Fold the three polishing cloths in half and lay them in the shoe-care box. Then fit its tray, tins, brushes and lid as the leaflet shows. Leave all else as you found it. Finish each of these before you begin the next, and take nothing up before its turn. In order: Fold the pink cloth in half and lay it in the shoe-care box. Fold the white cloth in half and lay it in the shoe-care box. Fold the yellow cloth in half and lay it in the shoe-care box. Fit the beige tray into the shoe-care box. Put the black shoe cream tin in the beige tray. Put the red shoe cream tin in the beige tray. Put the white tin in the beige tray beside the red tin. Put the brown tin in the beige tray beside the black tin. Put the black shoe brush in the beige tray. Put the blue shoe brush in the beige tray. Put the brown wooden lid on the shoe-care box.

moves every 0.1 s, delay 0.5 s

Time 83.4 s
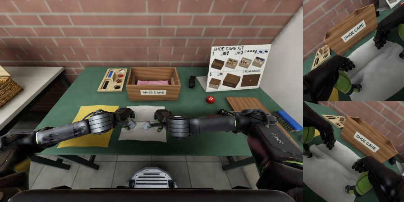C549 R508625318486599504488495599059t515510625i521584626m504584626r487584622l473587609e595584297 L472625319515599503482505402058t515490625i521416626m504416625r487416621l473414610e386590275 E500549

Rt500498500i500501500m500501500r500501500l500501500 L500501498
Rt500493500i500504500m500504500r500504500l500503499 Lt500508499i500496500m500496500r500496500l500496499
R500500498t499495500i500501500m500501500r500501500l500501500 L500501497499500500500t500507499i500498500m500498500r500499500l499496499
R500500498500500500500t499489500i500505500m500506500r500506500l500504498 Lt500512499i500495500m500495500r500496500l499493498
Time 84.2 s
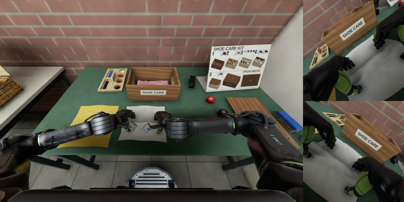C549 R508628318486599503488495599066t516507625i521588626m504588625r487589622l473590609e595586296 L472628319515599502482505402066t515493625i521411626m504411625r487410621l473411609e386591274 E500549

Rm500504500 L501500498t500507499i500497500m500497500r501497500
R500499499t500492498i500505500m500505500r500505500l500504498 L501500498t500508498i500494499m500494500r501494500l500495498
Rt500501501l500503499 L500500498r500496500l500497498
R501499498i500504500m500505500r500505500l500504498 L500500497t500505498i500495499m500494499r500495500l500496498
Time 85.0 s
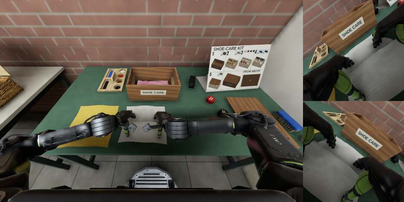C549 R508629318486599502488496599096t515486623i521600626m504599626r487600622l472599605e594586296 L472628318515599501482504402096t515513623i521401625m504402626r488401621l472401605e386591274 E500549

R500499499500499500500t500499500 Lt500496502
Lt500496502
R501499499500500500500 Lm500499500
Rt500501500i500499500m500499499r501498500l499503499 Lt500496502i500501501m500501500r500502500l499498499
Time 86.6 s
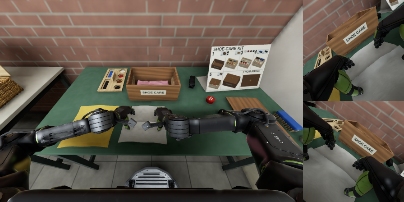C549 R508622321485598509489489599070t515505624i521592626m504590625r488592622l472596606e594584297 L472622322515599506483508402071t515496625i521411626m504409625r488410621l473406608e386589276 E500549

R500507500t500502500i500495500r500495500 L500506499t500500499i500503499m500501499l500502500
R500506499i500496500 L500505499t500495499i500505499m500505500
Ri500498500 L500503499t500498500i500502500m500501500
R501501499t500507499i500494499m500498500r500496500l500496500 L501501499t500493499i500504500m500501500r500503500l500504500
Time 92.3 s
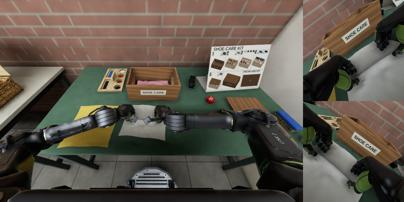C549 R508628330485598510489489599027t516525624i521567625m504567625r488568622l472570609e595584297 L472628329515599506483509402018t515470625i521437625m504436625r488436622l472434610e388591277 E500549

Rm500499500r500498500l500498500 Li500501500m500501500r500501500l500501500
Rt500504499i500499500r500494500l500494500 Lt500499500i500502499r500506500l500506500
Rt501510497i500495499m500496499l501494500 Lt501493499i500505499m500502499
R501501500t501516495i500492498m500495498l501495500 L500500500t500499500i500501500m500501500r500505500
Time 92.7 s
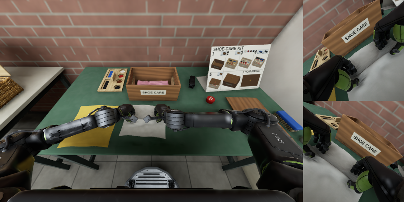C549 R508628331485598510489489599025t515527624i521567625m504567625r488568622l472570609e595584297 L472628329515599506483509402019t515470624i521437625m504436625r488436622l472434610e388591277 E500549

R501500499t501514496i500492498r500498500 L500500501t501494498i500503499m500502499l501502500
R501499498m500497499 Lt500500501i500499500m500500501
R500499498t500504499i500497500m500498500r500498500l500499500 L501500501501500500500t500494499i500502500m500501500
R500499498t500503500i500498500m500498500l500498500 L501500500502500500500t499499501i500501501m500503500r500498500l500498500
R500499497i500498500m500498500r500498500 Lt500499500i500499500m500501500r500501500l500501500
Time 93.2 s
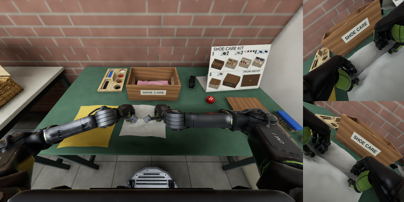C549 R508628331485598510489489599016t516533623i521564625m504565625r488562622l472564609e595584297 L472628329515599506483508402014t515468624i521440625m504438625r488442622l472440610e388591277 E500549

Rt500503499i500497499m500497500r500497500l500497500 Lt501493498i500502499m500502499r500502500l500502500
Rt500503499m500497500r500497500l500497500 Lt500498500i500501500m499500500r500504500l500504500
R500500499t500504499i500496499 Lt500493498i500504499m500502499
Rt499493505i500501502m500498502r500494500l500495500 Lt500503501i500502501m500504501r500505500l500506500
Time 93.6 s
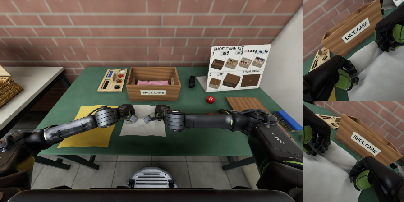C549 R508629331485598510489488599000t516544620i521557623m504561624r488560622l473562609e595584297 L472628330515599506483509402012t515467624i521441625m504439625r488443622l473441610e388591277 E500549

Rl500495500 Li500503501r500505500l500506500
Rt499496503i500499501m500497501r500494500l500495500 Lm500504501r500505500l500506499
Rt500502501i500496500m500495500r500494499l500494500 Li500505500m500505500r500505500
Rt500503501m500495500l500495500 Li500506500m500506500
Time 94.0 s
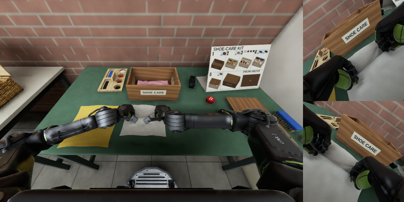C549 R508629330485598510489488599000t516546620i521557623m504557624r488557622l473559609e595584297 L472628330515599507483510402008t515465624i521442625m504441625r488445622l472443610e388591276 E500549

Rt500504500i500496500m500494500 Li500506499m500506499
Rt500505499i500495500m500494499r500499500 L500501497500500499500i500505499m500507499
Rm500498499 Lt500495499i500502499m500503498
Ri500493499 Lt500488497i500504498m500503498
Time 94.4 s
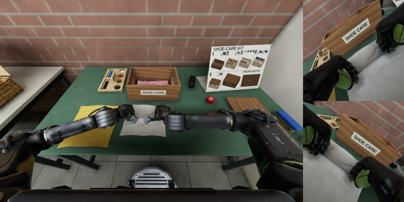C549 R508629330485598510489488599000t515542624i521557625m504555625r488551622l472553609e595584296 L472628330515599508483510402005t516465624i521445626m504445626r488451622l472450609e388591276 E500549

Ri500496499m501497499 Lt501482495i499508497m501505497
Rt501510496i499493497m501494498 Lt501482494i499507497m501505498
Rt502517493i499490496m501493497 Lm501506498
Rt502519492i499489495m500493496 Lt502484494
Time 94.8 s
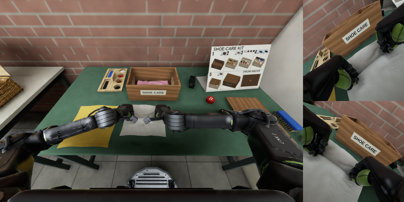C549 R508628330485598511489488599000t515543625i521554626m504552626r488547621l472549609e595584296 L472628330516598508483511402001t515467624i521452625m504449626r488453622l472451609e388591276 E500549

hold
Lm500506497
hold
Rt502515494i498489496m501496499
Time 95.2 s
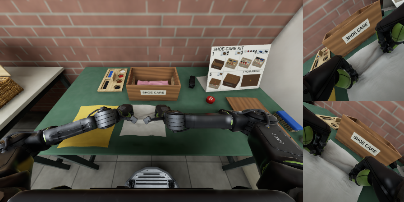C549 R508628330485598511489488599000t515543625i521552626m504552626r488547621l472549609e595584297 L472628330516598508483511402000t515462624i521455624m504450625r488453622l472451609e388591276 E500549

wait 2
Rm500496498
hold
R500498499 L500499499
R501494499 L500496499
R501490499499500500500t502511495i499491496m501498498r500502500l500502500 L501491499t501488496i500505498m500504498r500498500l500498501
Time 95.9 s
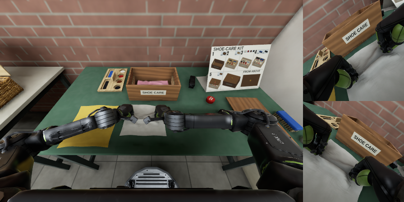C549 R508629330485598510489488599000t515547624i522553626m504549625r488547621l472549609e595584297 L472628330516598508483511402000t515461623i521453624m504450625r488453622l472451609e388591276 E500549

R500487498t501504498i499494497m500500499r500503500l500503500 L501487498499500501500t501494499i500499500m500500499r500495500l500496501e500492507
R500485497497500500500t500486501i499509500m500511501r499518502l499514500 L501484497498500501500t501511501i501482502m500484501r499481501l500481501
R500483497496499500500t500484501i500508500m500511501r499515501l499514501 L500483497497500500500t501511502i501487501m500486501r499485500l500488500
R500483496496499499500t500484501i500511500m500510501r500511500l500513500 L500483496497501500500t500513501i500485500m500487500r501490499l500488500
R501485495t500488500i500511500m500508500r501509499l501507500 L500484496t500510500i499489499m500492500r501491500
R500489496499500500500t500491500i499509500m500512500r501508499l501508499 L501488497499500501500t500510500i499489499m500489500r501490500l500489499
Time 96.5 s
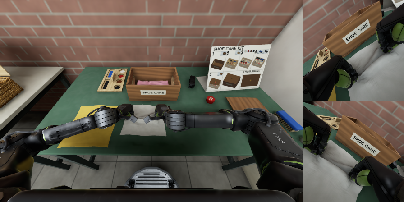C549 R508627330485598509489489599000t515547624i522553626m504548625r488547621l472549609e595583297 L472627329516598508483510402000t514460623i521452625m504452624r488453622l472450609e388591276 E500549

R500492497499500500500t500482500i499518500m500521500r500519500l500518500 L501492498t500518500i500482500m500480500r500480500l501484500
R500495498t500483500i500516500m500519500 L501495498l500485500
Rm500513500r500512500l501510500 Li500490500l501491500
Rl501506499 Ll500494499
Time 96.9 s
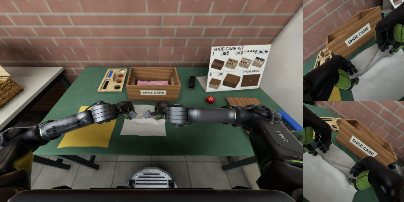C549 R508620329486599504488494599013t515532625i522561626m504559625r487563622l471564610e595579299 L472620328515599504483506402017t515470625i522438626m504438625r487437622l472436610e388587279 E500549

hold
Rt500506500i500499500m500497500r500498500l500499500 Lt500494500i500502500m500502500r500502500l500501500
R501500493503500500500t500507500i500496500m500495500r500495500l500495500 L500501494501500499500i500505500m500505500r500505500l500505500
R500502484506501501500t500508500i500494500m500493500r500493500l500493500 L500503486503500499500t500492500i500507500m500507500r500507500l500507500
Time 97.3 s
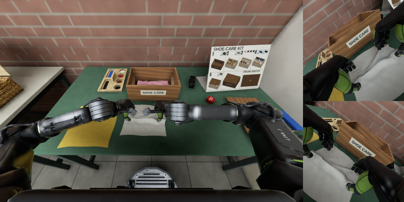C549 R508617328486599503488495599050t515515625i521580626m504579625r487580622l472581610e594578300 L472617327514599503482505402053t515487625i521419626m504419625r488419622l472419610e388586281 E500549

R500506479506501501500t500510500i500489500m500488500r500488500l500489500 L500507481t500490500i500512500m500512500r500512500l500511500
R500510478t500501500i500495500m500496500r500495500l500496500 L500511480502499500500t500499500i500501500m501500500r500505500l500504500
R500513482t500505499i500497499m500499499r500495500l500495500 L500513484t501494499i500503500m500501500r500505500l500504500
R500514487t500503500i500493500m500495500r500495500l500496500 L500514489500500500500t500497500i500506500m500505500r500505500l500505500
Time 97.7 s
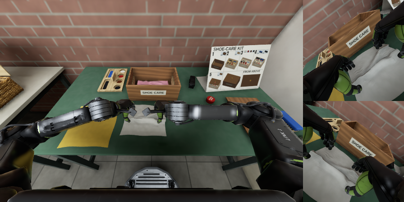C549 R508617328486599503488495599058t515511624i521584626m504584625r488584622l473586609e594578300 L472617327514599503482505402058t515489624i521416625m504416625r488416622l472414609e388586281 E500549

R500513492i500494500m500495500 L500513494i500505500m500505500l500505500
R500511496t500503500i500495500l500496500 L500512497t500497500i500506500m500505500r500504500l500504500
R501510499i500498500 L500510499t500499500i500502500m500501500
R501509500t501508498i500495499m500498499e502499500 L500508499t500493499i500505499m500502500
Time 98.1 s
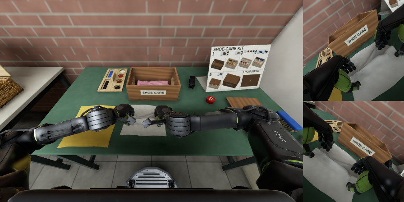C549 R508620320485598510489488599038t515521625i521574626m504573626r488573622l473575609e594582298 L472620321515599506483509402038t515479624i521426626m504426625r488427622l472425609e386589277 E500549

R501506499t501500500i500499500m500499500e501497502 L500505499t499500500i500501500m500501500
R501502499t500506499i500496499m500498500r500494500l500495500e500498501 Lt500494499i500504499m500502500r500504500l500505500
R500500497t500498501i499500500m500501500r500496500l500497500e500497502 L500501498t500501500i500499500m500500501r500502500l500502500
R500500495t500504499i500497499m500499499r500495500l500495500e499494504 L500500496t500494499i500503499m500502499r500504500l501504500
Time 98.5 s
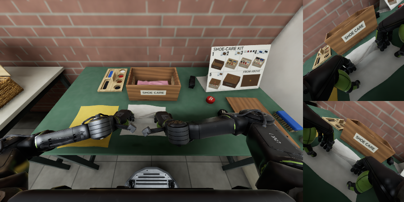C549 R508626317485598510489489599031t515523624i521569626m504569625r488569622l473571609e594585297 L472626318515599506483509402032t515476624i521430626m504429625r488432622l472429609e386591273 E500549

R500499494t499497501i500503500m500499500r500503500l500503500e498493505 L500500495t501488498i500505499m500503499
R500499493r500504500e498493505 L500500494t501489498i500506499
R500499493t499495502i500503501m500500501e498493505 L500499493t501493498r500502500l500502500
R500499492e497493505 L501499493t499510502i500494501m500499501r500495500l500495500
